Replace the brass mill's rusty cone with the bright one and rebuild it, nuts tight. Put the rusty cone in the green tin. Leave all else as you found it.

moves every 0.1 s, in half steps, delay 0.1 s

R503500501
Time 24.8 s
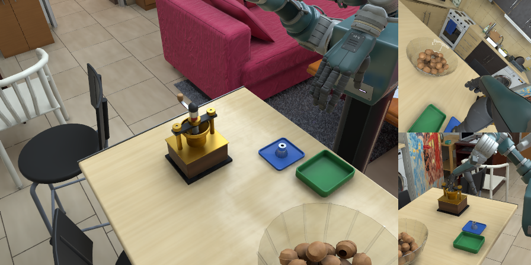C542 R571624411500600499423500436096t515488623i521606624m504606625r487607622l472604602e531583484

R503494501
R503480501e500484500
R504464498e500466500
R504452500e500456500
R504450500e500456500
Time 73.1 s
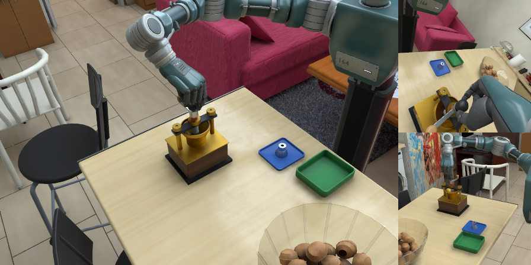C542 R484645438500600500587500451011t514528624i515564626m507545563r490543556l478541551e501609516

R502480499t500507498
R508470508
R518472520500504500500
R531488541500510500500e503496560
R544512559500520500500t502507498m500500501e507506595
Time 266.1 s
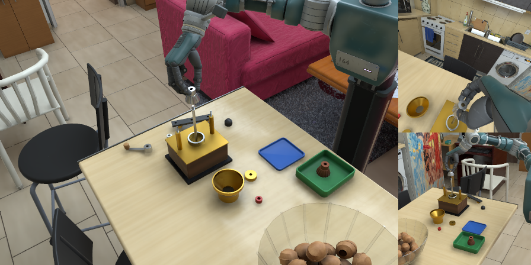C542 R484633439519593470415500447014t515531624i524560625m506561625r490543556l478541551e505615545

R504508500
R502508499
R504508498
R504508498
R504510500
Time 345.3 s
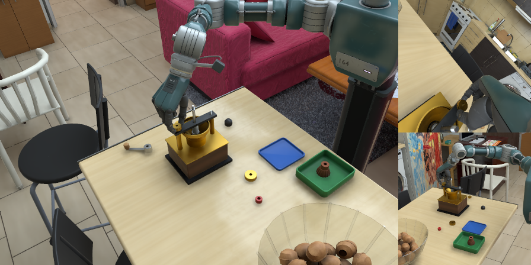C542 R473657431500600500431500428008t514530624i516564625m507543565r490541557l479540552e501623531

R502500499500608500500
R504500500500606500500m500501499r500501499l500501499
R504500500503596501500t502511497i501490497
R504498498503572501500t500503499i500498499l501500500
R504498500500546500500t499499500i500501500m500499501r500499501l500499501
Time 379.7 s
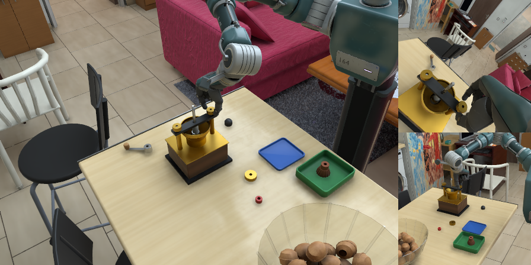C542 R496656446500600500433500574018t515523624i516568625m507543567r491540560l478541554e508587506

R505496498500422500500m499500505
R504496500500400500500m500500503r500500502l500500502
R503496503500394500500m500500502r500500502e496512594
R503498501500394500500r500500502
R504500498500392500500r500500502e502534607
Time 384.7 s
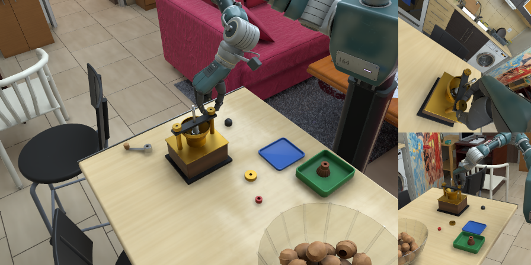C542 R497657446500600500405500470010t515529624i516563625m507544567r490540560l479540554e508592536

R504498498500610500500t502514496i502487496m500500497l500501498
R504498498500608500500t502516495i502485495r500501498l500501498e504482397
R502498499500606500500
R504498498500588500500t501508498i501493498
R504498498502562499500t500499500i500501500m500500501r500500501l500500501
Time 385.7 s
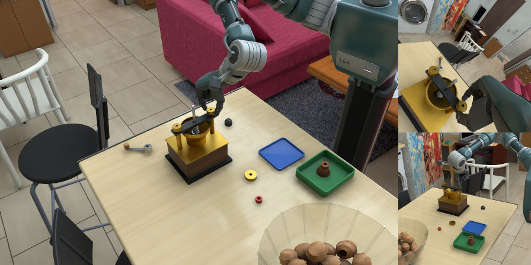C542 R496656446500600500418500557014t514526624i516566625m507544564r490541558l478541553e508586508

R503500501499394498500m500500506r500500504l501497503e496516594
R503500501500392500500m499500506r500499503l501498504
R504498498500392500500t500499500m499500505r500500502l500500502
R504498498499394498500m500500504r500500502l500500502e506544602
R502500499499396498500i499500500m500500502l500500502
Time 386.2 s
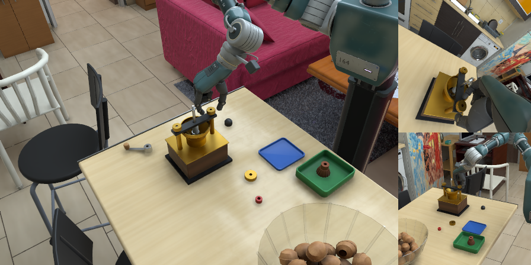C542 R497656446500600501407501464021t515522624i516572625m506543572r490541562l478540556e507591532

R504500500497400499500t500502500i500498500m500500501r500499504l501499503
R503502501497408499500t500508499i500493499m500500499r500500502l501500501e510536557
R502500499499418498500t500504500i500496500m500500501r500500502l500500501
R503500497499436498500t500503500i500496500
R504502498497454499500t500502501i500497501
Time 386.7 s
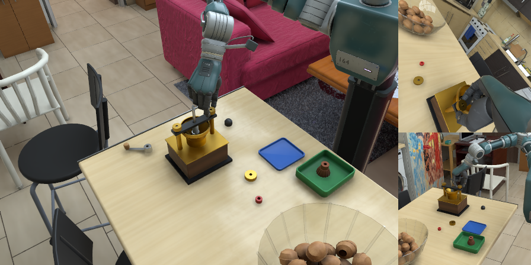C542 R497656446500600501463501407014t515527624i515568625m506543573r490540565l479539559e510600550

R503502501498476501500i500496500
R503500501500492500500t500499500
Rt500504498i500494498m500500499
Rt501511497i502489497m500500497r500500497l501500498
Rt501517495i502484494
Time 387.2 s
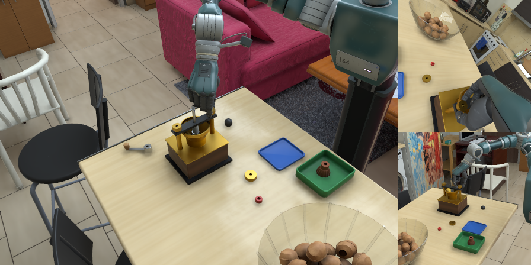C542 R497657445500600500478500402012t515527624i515565625m506543574r490540566l478539559e509603551

Rm500500497r500500497l501501497
R504498500500510500500i502484495m500500497r500500497
R504498500500524500500m500500497l501500498
R504498500501544502500m500500497r500500497l500500498
R504498500501566502500m500500497l500500498e493500484
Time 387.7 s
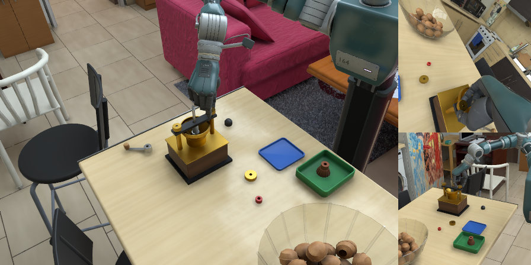C542 R497657446500600500466500406009t514529623i515563625m506544569r491540561l479540555e510602551

R503498501501584502500t503515496m500500497r499500497l500500498e486504469
R503498501500596500500
R504498500501604502500m500500497r500501498l500501498
R504498500501608502500e485460402
R504498500501610502500
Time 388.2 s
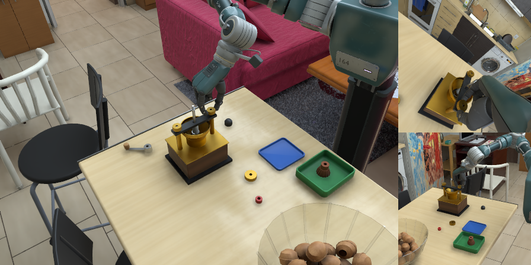C542 R497657446500600500408500460009t514530624i515564625m507544564r490541557l479540552e506599540

R503498501501608502500t503514496m500501499r499501499l500501499e499458391
R503498501501608502500
R504496500501606502500e508474405
R504498498500598500500t502510498i502489497e515472417
R504496500501576502500t500503499i500497499
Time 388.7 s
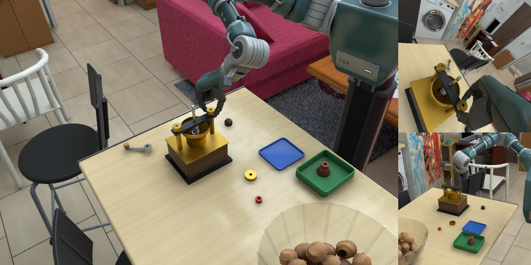C542 R497657446500600500415500553010t515529624i515564625m507545563r490542556l478542551e506590513

R504496500501546502500t500499500i500501500e511486465
R503496501500506500500t500499500i500501500
R502494499500470500500t500498500i500502500
R503496501500434500500t500497500i500502500e498496545
R503498501499408498500t500494500i500505500m500499502r500500502l500499501
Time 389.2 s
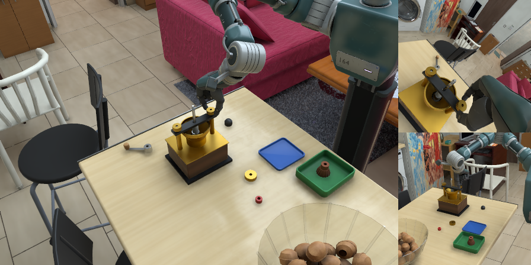C542 R497656446500600500423500563014t514527624i515566625m507545563r490542556l478542551e508586507

R503498501499396498500t501495500i500505500m500499506r500500504e494508590
R503498501500394500500r500499503l501498505
R504500498500392500500m500500506r500499506l501499504e499530606
R504500498500392500500t500501500i500499500m500500506r500499506l501499506
R503500501499394498500t501506499i501494499
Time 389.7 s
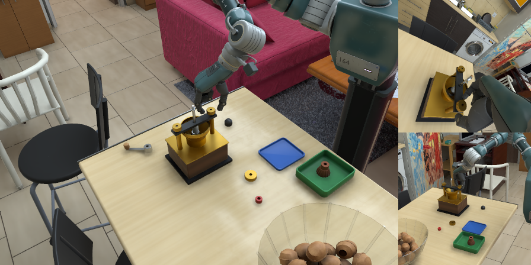C542 R497656446500600501404501474021t515522624i515572625m507544570r490540562l479540556e507589530

R503500501499398498500t500502500i500498500e511546587
R502500499497404499500t500506500i500496500r500500501l500500501
R504500498497410499500t499502501
R502502499499426498500t500502501i500496500
R502502499499444498500t500503500i500496500
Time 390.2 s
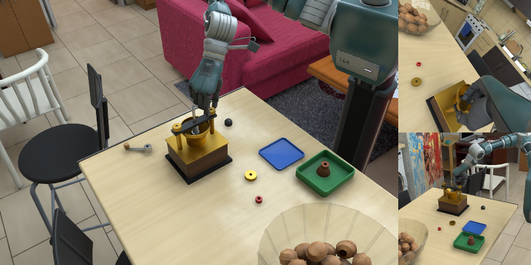C542 R497656446500600500458500409013t515527624i516567625m507543574r490540566l479539559e509600549

R504502498498476501500t500504500i500496500
R503500501498512501500t500505499i500496499e503492497
R504500500500544500500t501510497i501491497m500500498r500500498l500500498e499494494
R504500500502570499500t502516495i502485495m500500497r500500497l501500497e490508483
R502500499500586500500i502484495m500500497
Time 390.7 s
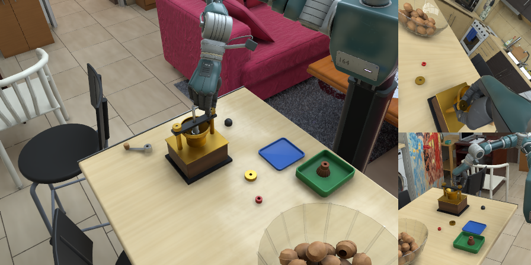C542 R497657446500600500455500411009t514530624i515564625m507544573r490540565l478539558e510602550

R502500499501598502500t503515496i503483495m500500497r500500497l501501497
R502498499501604502500m500500497r500500497
R502498499501608502500i502484495m500500497l500500498
R504498498501608502500t502516495m500500497r500500497l500500498e491460392
R504498498501608502500e500456388
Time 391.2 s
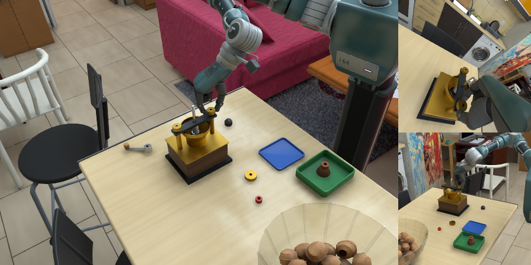C542 R497657446501600500402501481009t515530624i516563625m507544568r490540561l479540555e505597534

R504498500501608502500m500500497r500501497l500501498
R504498500501608502500e509476402
R504498500501598502500t501511497i501490497e515474417
R504498500501572502500t500502499i500497499m500500501r500499501l500499501
R503496501500540500500t500499500i500501500m500500502e510486469
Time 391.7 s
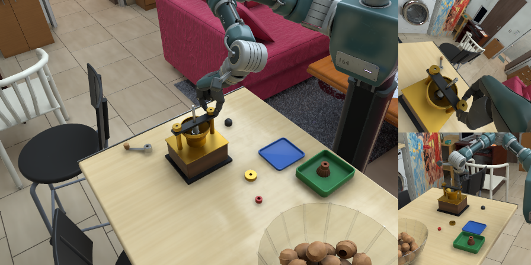C542 R497657446499600500426500567009t515530624i515564625m507544564r490541558l478541552e507588509

R503496501499502498500t500498500
R504494500500466500500t500498500i500501500
R503496501500432500500t500498500i500502500e496496545
R502498499500408500500t500494500i500506500m500500502r500500502l501500502
R503498501500396500500m500500505r500500503l501500504e496508589
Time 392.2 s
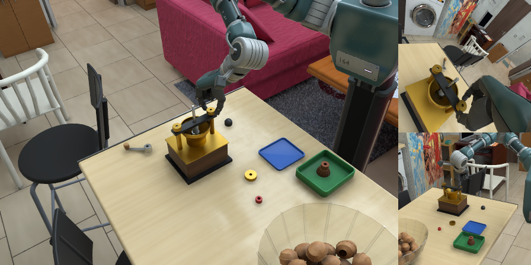C542 R497656446500600500412500548014t514527624i515567625m507544566r490540559l478540553e508586510

R503500501500392500500m499500506r500500503
R503498501500392500500m499500505r500500502l500500504
R503500501500394500500t500503500i500498500m499500503r500500504e503542606
R504500498499396498500t501508499i501493499m500500501r500501503l500500501
R504500498499398498500t501503500i500497500m500500501r500501503l500500501
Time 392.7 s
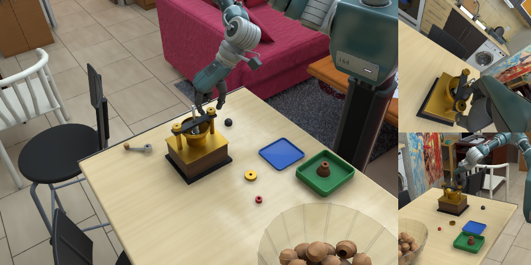C542 R497656446500600500411500454019t515524624i515571625m506543573r490540564l478539559e508592536

R502500499499404498500t500503500i499496500r500500501e511540563
R502500499499410498500t500502501i500497501
R504500498497428499500i500495500
R504502498497448499500t500503500i500495500
R502502499500480500500t500504499i500494499
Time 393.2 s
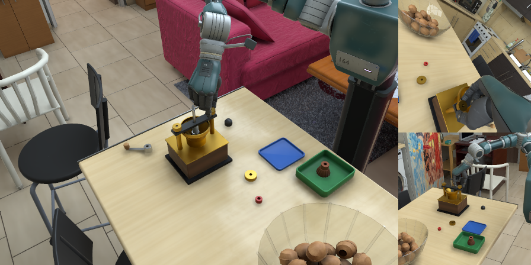C542 R497656446500600500468500405012t515528625i515566626m506543574r490540566l478539559e510601550

R502502499500514500500t500511497i501489497m500500498r500501498l501500498
R503502501500546500500t501517494i503484494m500500497r500500497e498500495
R503502501500570500500i503484494m500500497r500500497l501500497e491508484
R503500501501586502500t502517495i503482494m500500497r500500497
R503498501501598502500t503515496i502484495m500500497r500500497l501500498
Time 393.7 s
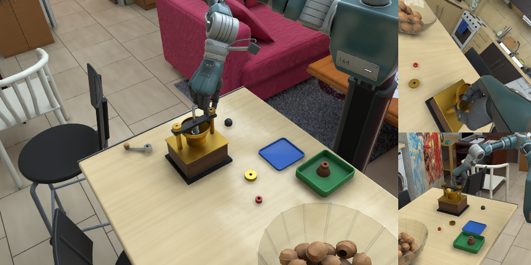C542 R497657446501600500441500420009t514530624i516564625m506543571r490540563l479539557e509603549

R502498499501606502500t503516496i502482495m500500497r500500497l500500498
R503498501501610502500t502512497i501486496m500500497r500500497l500500498e486462399
R503498501501610502500t502507499i501492498m500500497l500500498e492458394
R503500501501608502500i501492498m500500497r500501497l500501498e500460393
R504498500501608502500t502508498
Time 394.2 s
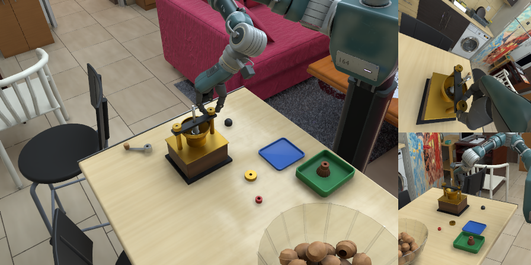C542 R497657446500600500400500503010t515529624i516564626m506543566r491540559l479540554e505594528

R504498500501606502500t502509498m500501498l500501499e510476404
R504500500501594502500t501506499i500495499m500501499e515474421
R504498500501570502500t500501500i500499500m500500501r500500501
R503498501500544500500t500499500i500501500l500499501e509488467
Rt500498500
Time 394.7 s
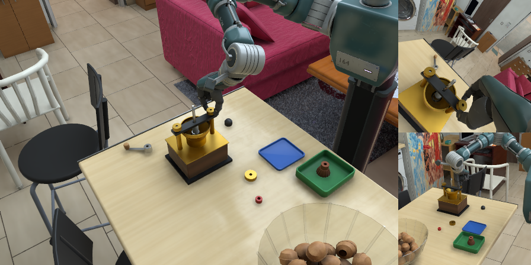C542 R497657446500600500432500574011t514529624i516565626m506544565r491541558l478541552e508588506

R502498499t500497500i500502500
R502500499500500500500t500497500i500502500
Rt501496500i500504500m500500502r500500502l501500502
Rl501499502
R504498500m500500506l501498503
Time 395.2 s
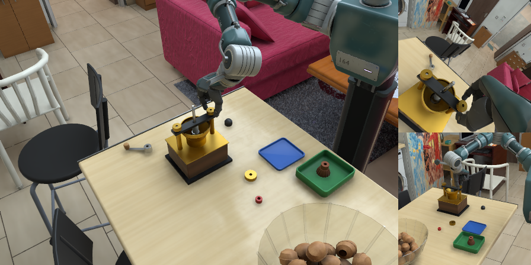C542 R496657446500600500436500577017t515524625i516569626m506544566r491541559l479540554e509586504

R504498500500498500500m500500506r499500502l500499503
R504496500500488500500t500498500i499502500m500500506l500500502
R503496501500470500500m500500502r500500502l500500502
R503496501500440500500m500500502r500500502
R503498501500412500500r500500502e496498565
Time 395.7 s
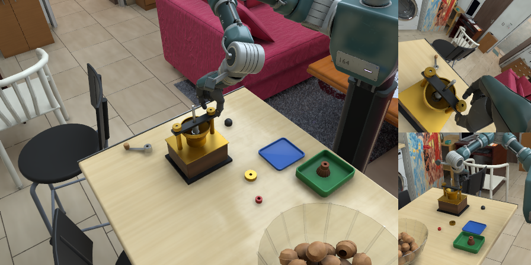C542 R497656446500600500425500566021t515522624i515572626m506543573r490541562l479538558e508586506

R503498501500396500500i500500499r500500502l500501501
R503498501500392500500r500500502e496516598
R504498498499392498500r500500502l500501501
R504500498499394498500t500502500i500499500e502538608
R503500501499394498500t500505499i500496500m500500499
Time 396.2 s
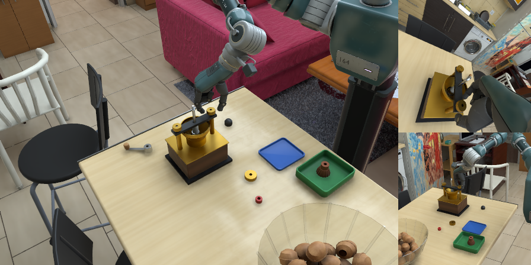C542 R497656446501600501403501478021t515522624i515572625m506543574r490541565l478539559e507589528

R503500501499396498500t500502500i500499500m499500500
R504500500497404499500t500504500i500496500e511542569
R502500499497410499500t500503500i500496500m500500501
R501500497497422499500t500504500
R502504499499440498500t500504500i500496500
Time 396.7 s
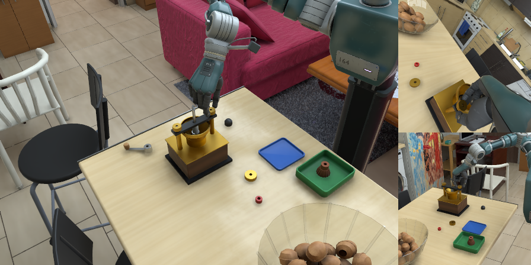C542 R497656446500600500455500410013t515527624i515567625m506543574r490541566l478539559e510599549

R504502498500468500500t500504500i500496500
R502500499500504500500t500501500i500499500
R503500501500538500500t500507498i501493498m500500498r500500499l501500499
R504502500500566500500t501514496i502487496m500500497r500500497l501500497e492506488
R504500500501582502500t502517495i502484495m500500497
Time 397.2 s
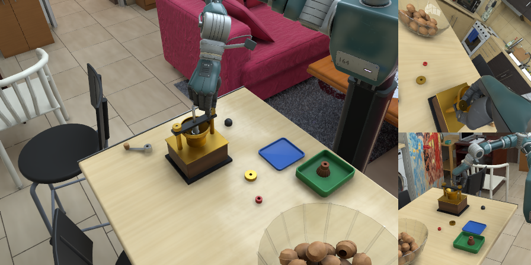C542 R497656446500600500457500410010t515529624i516565625m506543574r490541565l479539559e510602550

R502500499501594502500i502483495m500500497r500500497l501500497
R502498499501604502500m500500497r500500497l501500498
R502498499499608503500t502516495m500500497l500500498
R502498499499610503500m500500497r500500497l500500498e488464396
R503498501501610502500e498458392
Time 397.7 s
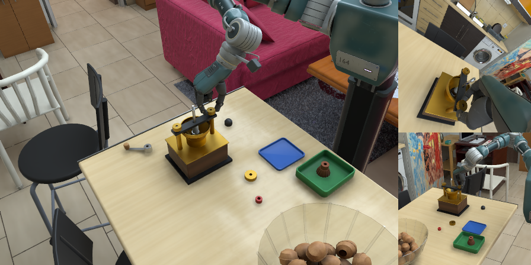C542 R497657446500600500403500477009t515530624i515564625m506544569r490540561l479539555e506597535

R503498501501608502500m500500497r500501497l500501498
R504498500500606500500e507478403
R503498501500600500500t501513496i502488496e514472415
R503498501501578502500t500504499i500496499m500500501r500499501l500499501
R504496500501550502500t500499500i500501500m500500502e512484462
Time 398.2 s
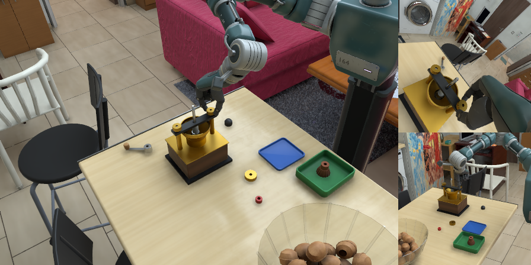C542 R497657446500600500424500565009t515530624i515564625m507544566r490541558l479540552e507589510

R503496501500510500500t500499500i500501500
R503494501500474500500t500498500i500502500
R503496501500436500500t500498500i500502500e499494542
R502498499500410500500t500495500i500505500m500500501r500500501l501500501
R503498501502398499500t500495500i500505500m500500502r500500502l500500503
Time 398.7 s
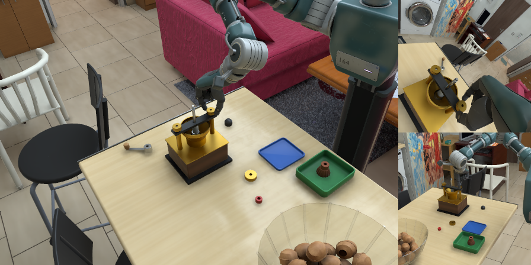C542 R497656446500600500414500551014t515527624i515567625m507544567r490540559l478539554e508586509

R504498500501394497500l500500503e496518598
R504498498499392498500t500498500m500500505r500500502l500500503
R504500500500392500500t500501500i500499500r500500502l500500503e503538606
R503500501500394500500m500500504
R504500498499396498500t500503500i500498500r500500504l501500502
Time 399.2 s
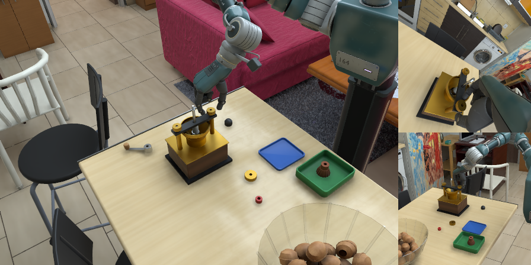C542 R497656446500600501409500458020t515523624i515571625m507543573r491540562l478539558e508591534

R504502498499404498500t500505500i500495500e509544570
R502502499497410499500i500495500
R502500499497424499500t500504500i500495500
R502500499497442499500t500504500i500495500
R504502498t500504500i500499500e501504506
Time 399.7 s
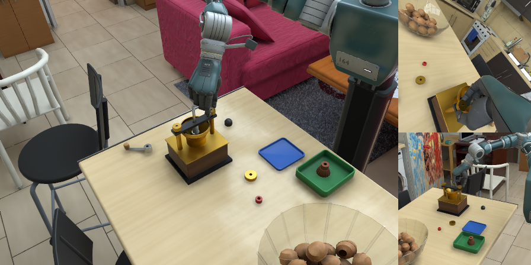C542 R497656446500600500467500406012t515528624i515566626m507543574r491540566l479539560e510601550

R503502501500508500500t500505498i501493498m499500499
R504502500502542499500t500512496i502487496m500500497r499500497l500500498e498498495
R504502500502568499500t501516495i503482494l500500497e490510483
R503500501501584502500m500500497r500500497
R503500501501596502500m500500497r500500497l501501497
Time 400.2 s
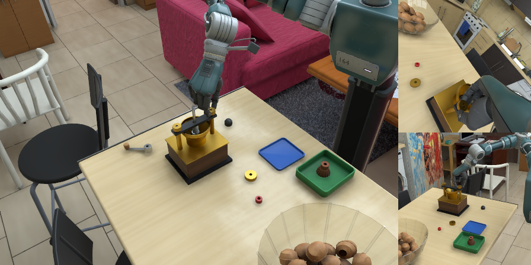C542 R497657446501600500443501418009t514530624i516564625m507543571r490540563l479539557e509602549

R502498499501604502500m500500497
R502498499501608502500t503509498i501488497m500500497r500500497l501501498
R503498501499608503500t503511497i501487496m500500497r500501497l500500498e490464395
R503498501499608503500t503507498i500492498m500500497l500500498e498460393
R503498501501608502500t502509498i500491497m500500497r500501498l500500498
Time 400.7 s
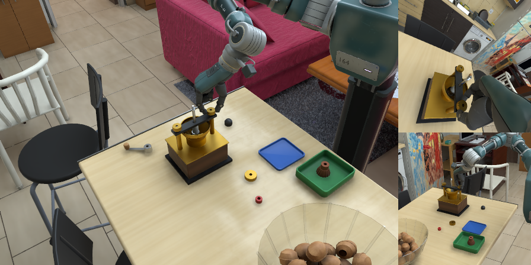C542 R497657446500600499400500498009t515530624i516564625m507544567r490540559l479540554e505595529

R504498500501606502500t501507498i500493498r500501498l500501498e509476402
R504498500500598500500t501505499i501495499r500501499e515472417
R504498500500576500500t500501500i500499500m500500501r500500501l500500501
R503498501501546502500t500499500i500501500e511486465
R503496501501506502500t500498500i500501500r500499501
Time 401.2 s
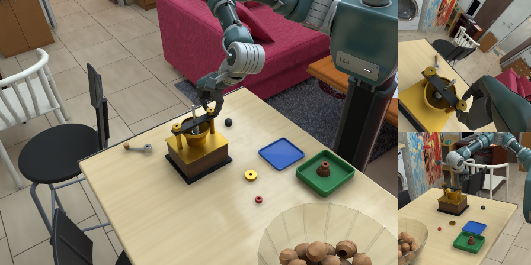C542 R497657446500600500431500573011t515529624i515565626m507544565r490541558l478541552e507588507

R502494499500470500500t500498500i500502500
R503496501499434498500t500497500i500502500
R502498499500408500500t500495500i500505500m500500502r500500502l500500501e496498570
R503498501500396500500i500505500m500501504r500500503l501498503
R504498500500394500500t500497500m500500506r500500504l501498503
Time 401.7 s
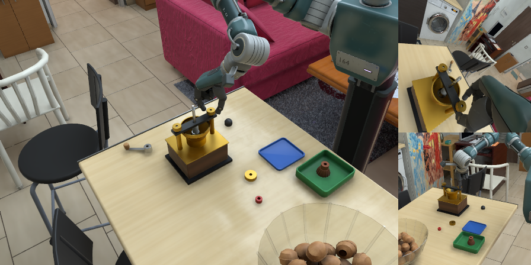C542 R497656446500600500405500532018t515524624i515569625m507544566r491540559l478540554e508586514

R503500501500392500500m500500506r500500504l501498503e501530605
R502500499500392500500r499501503l500500502
R504500498499394498500r500500502
R504500500499398498500i500499500m499500502r500500502l500501502e510548585
R503500501499404498500t501505499i501495499m500500501
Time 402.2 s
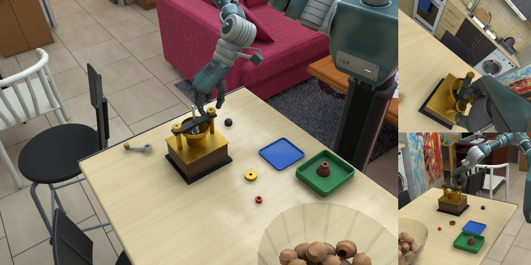C542 R497656446500600501420501440021t515522624i515572626m507544573r490540564l479539558e508594540

R504500498499410498500t501502500i500498500m500500501
R502502499497426499500t500506500i499496500l500500501
R502502499497444499500t500502501i499497501
R502502499499466498500t500503500i500495500
R504500498500486500500t500503500i501494500
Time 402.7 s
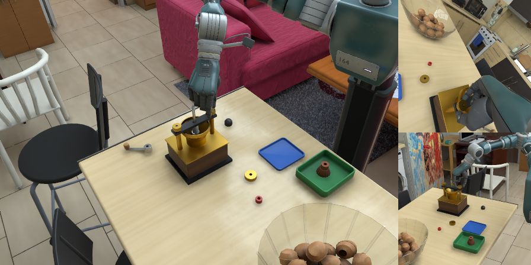C542 R497656446500600500475500403013t515527624i515567626m507543574r490540566l479539560e510603551

Rt500504500
Rt500502500i500496499
Rt501508498i501490497m500500498r500500498l500500498
R503500501500508500500t501514495i502484494m500500497r500500497l501500497e502492499
R503500501500524500500t502516495i503483494m500500497
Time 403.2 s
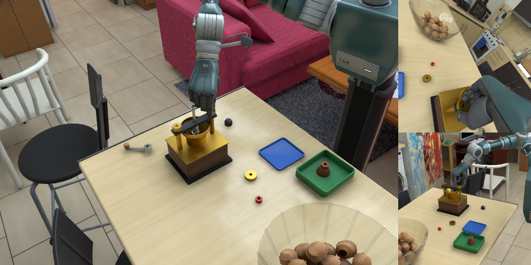C542 R497657446500600500477500403010t515529624i515564626m507544573r490540565l479539559e509603551

R504500500500546500500t502517495i503482494m500500497r500500497l501501497e498498496
R504498500501568502500m500500497r500500497e490514487
R504498500501584502500m500500497l500500498e482518469
R504500500501596502500t502516495m500500497r500500497l500500498
R503498501501604502500
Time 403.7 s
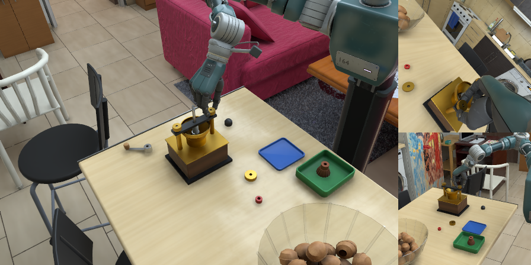C542 R497657446500600500430500429009t515530624i516564625m507544568r491540560l479540555e508604547

R504498500501608502500m500500497r499501497l500501498
R504498500501610502500e489456393
R504498500501608502500m500500497l500501498
R504498500501608502500e504464395
R504498500502606499500m500501498r500501499l500501499e515456401
